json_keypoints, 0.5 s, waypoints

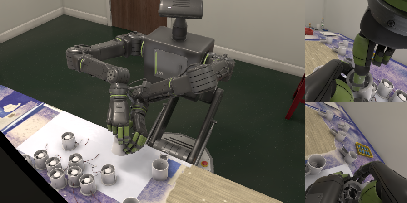R 534 36 147, 9 4 -100, 83 55 9, 42, tips 16 13 125, 24 69 125, 5 71 125, -10 41 57, -22 42 51. L 536 31 105, 77 -25 -59, -42 -89 -16, 50, tips 19 -11 125, 23 -78 126, 4 -76 127, -14 -64 121, -28 -67 109. Camera 1228 526 941, -71 -38 -60, -49 87 2
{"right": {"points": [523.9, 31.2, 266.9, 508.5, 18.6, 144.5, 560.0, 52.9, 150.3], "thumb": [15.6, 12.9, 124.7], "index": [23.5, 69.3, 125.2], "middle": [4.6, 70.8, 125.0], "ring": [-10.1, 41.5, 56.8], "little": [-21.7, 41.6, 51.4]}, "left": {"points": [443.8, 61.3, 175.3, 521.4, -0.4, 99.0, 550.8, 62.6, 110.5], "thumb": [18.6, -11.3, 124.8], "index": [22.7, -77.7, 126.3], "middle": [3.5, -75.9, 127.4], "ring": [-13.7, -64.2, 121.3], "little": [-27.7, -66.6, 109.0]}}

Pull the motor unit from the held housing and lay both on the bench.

{"right": {"points": [516.2, 34.8, 295.2, 506.6, 26.1, 173.5, 546.4, 52.5, 178.0], "thumb": [20.8, 65.4, 104.6], "index": [20.7, 45.0, 116.8], "middle": [5.4, 46.2, 114.0], "ring": [-10.1, 43.1, 55.2], "little": [-21.1, 40.9, 51.8]}, "left": {"points": [443.0, 62.0, 177.4, 523.9, 7.5, 102.4, 546.5, 56.6, 111.1], "thumb": [24.6, -68.3, 101.7], "index": [20.3, -43.7, 116.0], "middle": [4.6, -53.8, 119.4], "ring": [-12.3, -60.8, 120.6], "little": [-27.7, -66.5, 109.0]}}
